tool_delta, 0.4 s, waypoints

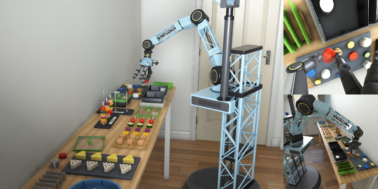R 32 697 2950, -9 99 -13, -52 -16 -84, 37, tips 0 -36 174, 30 126 155, 0 24 191, -30 126 155. Base. Camera 1688, 0 27 96, 100 0 0

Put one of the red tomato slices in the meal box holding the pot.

R605537506497511440485t500505499i500500500m500498500r500500500 B500500500
